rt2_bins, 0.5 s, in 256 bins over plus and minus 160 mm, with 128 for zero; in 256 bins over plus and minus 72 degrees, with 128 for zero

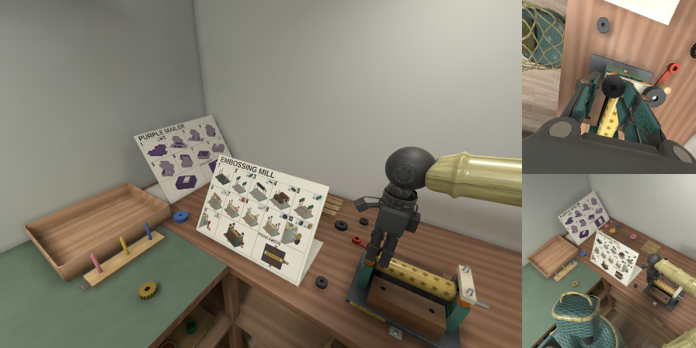R 629 23 163, 0 1 -100, 100 -1 0, 39. Base. Camera 127 49 597, 74 48 -47, 55 -84 0

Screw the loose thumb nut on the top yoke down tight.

0 135 146 128 128 128 128 166 128 128 128
